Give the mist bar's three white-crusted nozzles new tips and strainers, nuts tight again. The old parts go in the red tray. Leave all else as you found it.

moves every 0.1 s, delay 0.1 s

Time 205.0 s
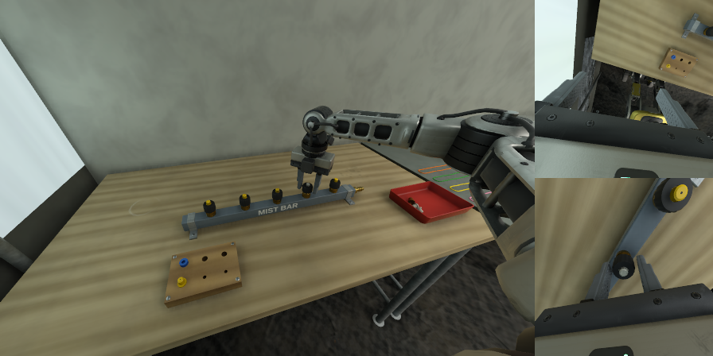C534 R532583361500600500574500432040e587524314 L401509282500600500594500534110e394476214 E480534

R500500500500557500500
R500500500500557500500
R500500500500558500500
R500500500500558500500
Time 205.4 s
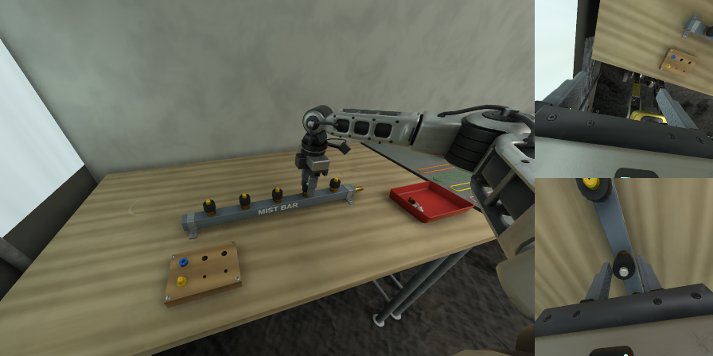C534 R532583361500600500500500400040e587523314 L401509282500600500594500534110e395476214 E480534

R500500500500557500500
R500500500500557500500e501498499
R500500500500558500500
R500500500500557500500
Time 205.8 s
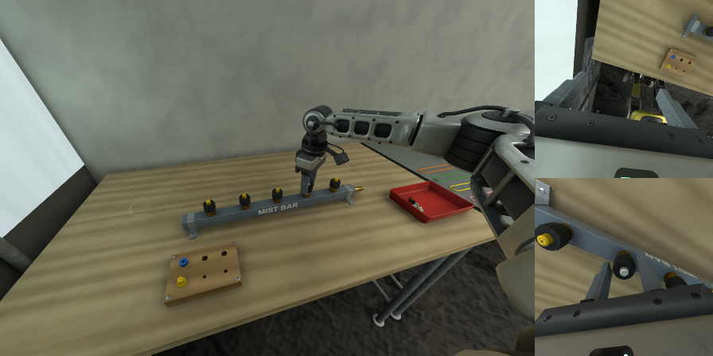C534 R532583361500600500425500434040e587523314 L401509282500600500594500534110e395476214 E480534

R500500500500557500500
R500500500500557500500e499495500
R500500500500558500500
R500500500500558500500
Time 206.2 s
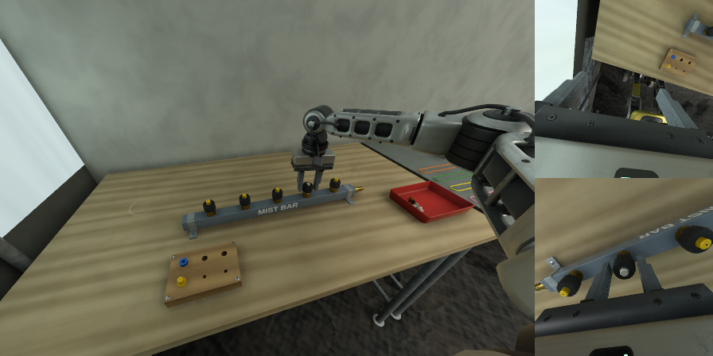C534 R532583361500600500401500511040e586521314 L401508282500600500594500534110e395476214 E480534

R500500500500557500500
R500500500500557500500
R500500500500557500500
R500500500500558500500
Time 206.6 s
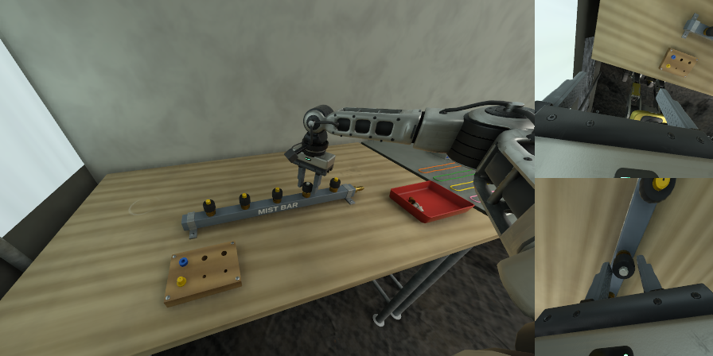C534 R532583361500600500441500581040e587521314 L401508282500600500594500534110e395476214 E480534

R500500500499558500500e499496500
R500500499499557500500
R500500500500553500500
R500500500500534500500
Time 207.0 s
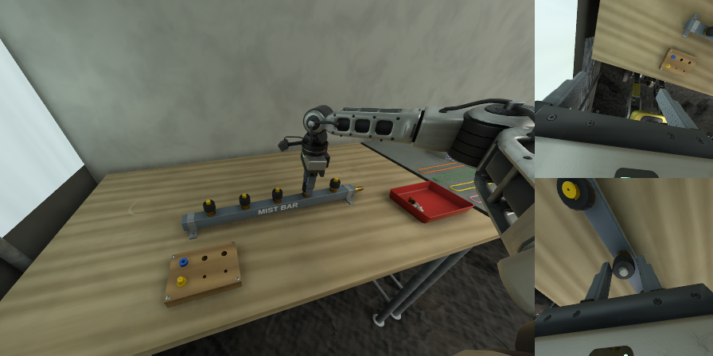C534 R532583361500600500520500598040e586520314 L401508282500600500594500534110e395476214 E480534

R500500500500510500481
R500500500500479500500
R500500500500455500500
R501500500500445500500e500499500
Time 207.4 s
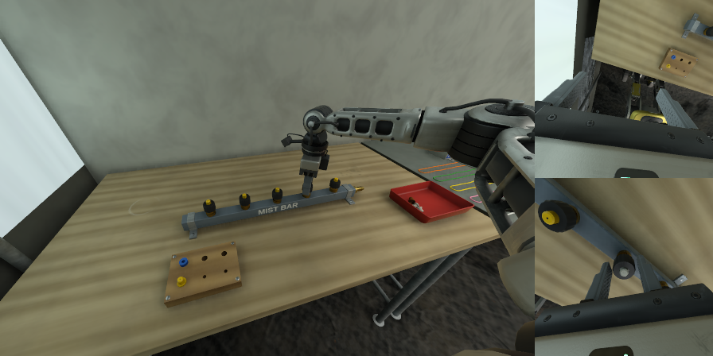C534 R532583361500600500519500598040e586521314 L401509282500600500594500534110e395476214 E480534

R500500500500443500500
R500500500500442500500
R500500500500442500500
R500500500501443500500
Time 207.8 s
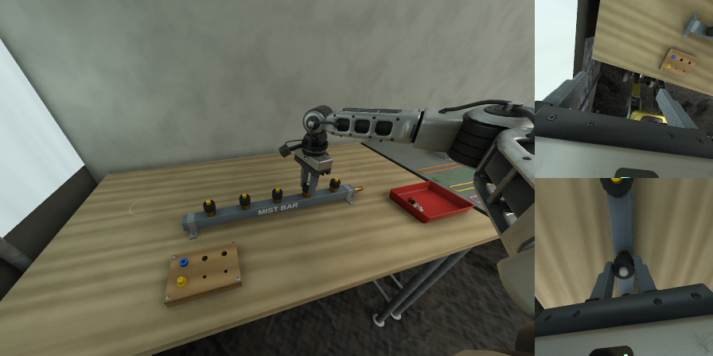C534 R532583361500600500440500580031e586522314 L401509282500600500594500534110e395476214 E480534

R500500500500443500500
R500500500500443500500
R500500500500442500500e501499499
R500500500500442500500
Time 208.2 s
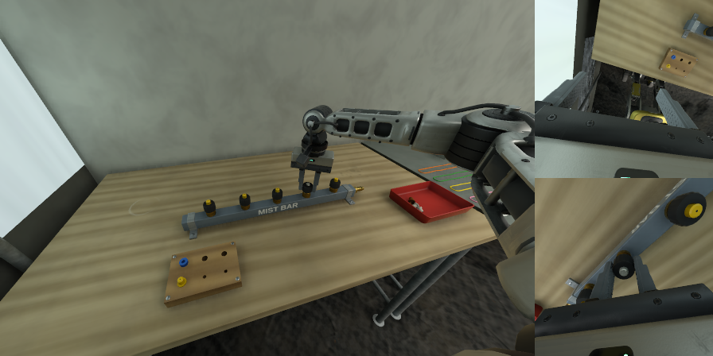C534 R532583361500600500400500510031e586522314 L401509282500600500594500534110e395476214 E480534

R500500500500443500500
R500500500500443500500
R500500500500442500500
R500500500500442500500e501498499
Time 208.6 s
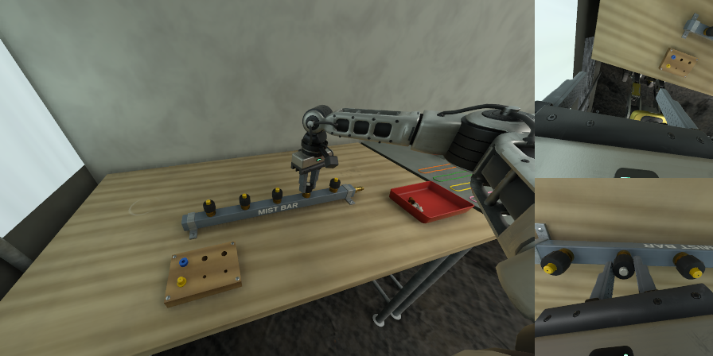C534 R532583361500600500426500432031e587523314 L401509282500600500594500534110e395476214 E480534

R500500500500443500500
R500500500500443500500
R500500500500442500500
R501500500500442500500
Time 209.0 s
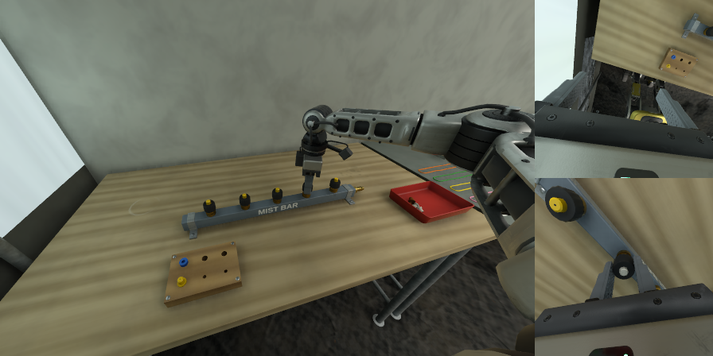C534 R532583361500600500501500400031e587523314 L401509282500600500594500534110e395476214 E480534

R501500500500443500500
R500500500500443500500
R500500500500442500500e500500500
R500500500500442500500
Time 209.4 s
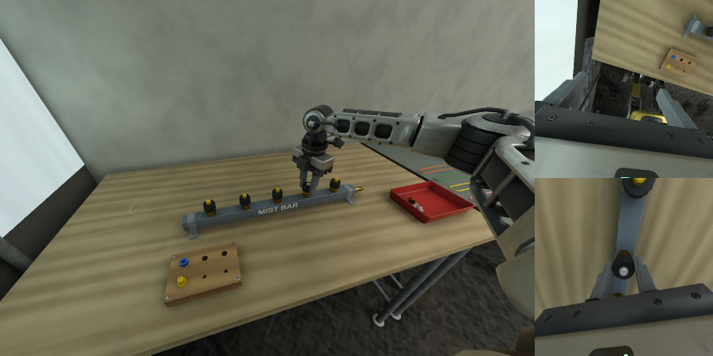C534 R532583361500600500575500434031e587524314 L401509282500600500594500534110e395476214 E480534

R500500500500443500500
R500500500500443500500
R500500500500443500500e501499499
R500500500500442500500
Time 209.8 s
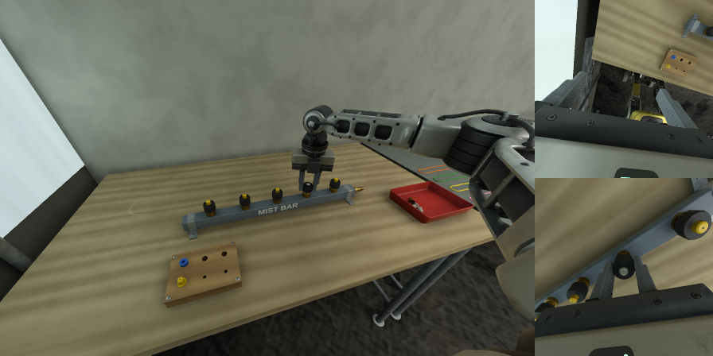C534 R532583361500600500599500511031e587525314 L401509282500600500594500534110e395477214 E480534

R500500500500446500500
R500500500500466500500
R500500500500487500500
hold
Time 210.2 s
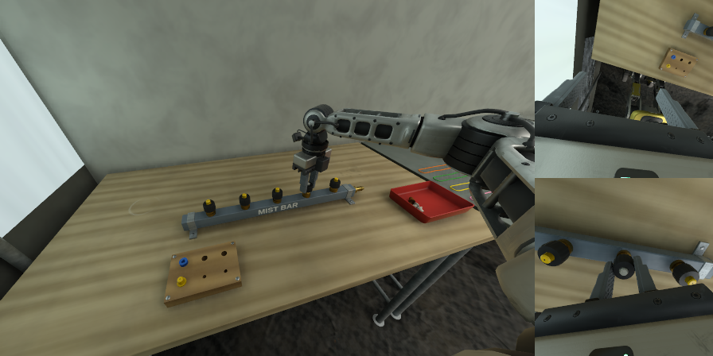C534 R532582361500600500575500566031e587525314 L401508282500600500594500534110e395476214 E480534

hold
R500500500500502500510
R500500500500506500500
R500500500500524500500
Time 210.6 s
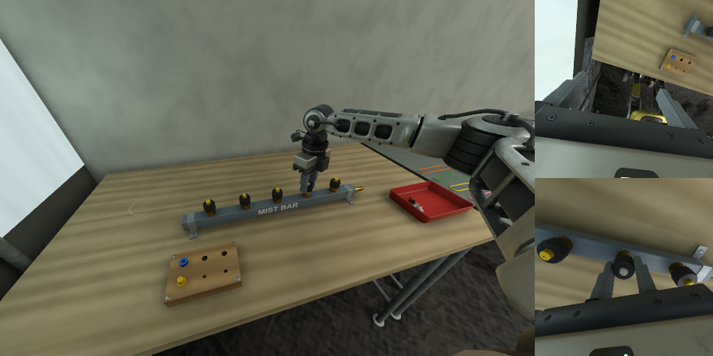C534 R532582361500600500576500565041e587525314 L401508282500600500594500534110e395476214 E480534

R500500500500542500500
R500500500500553500500e498496501
R500500500500556500500
R500499500500557500500
